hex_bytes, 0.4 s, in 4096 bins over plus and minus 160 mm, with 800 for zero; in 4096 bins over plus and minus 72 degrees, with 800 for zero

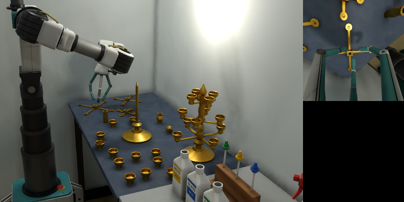R -283 656 1748, -14 98 -11, -78 -18 -60, 42, tips 0 -28 199, 24 14 199, -24 14 199. Base. Camera 719, 1 35 94, 100 -2 0

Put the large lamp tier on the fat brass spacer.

7728208507FE8047FEC1A800800800800800800800800800800800800
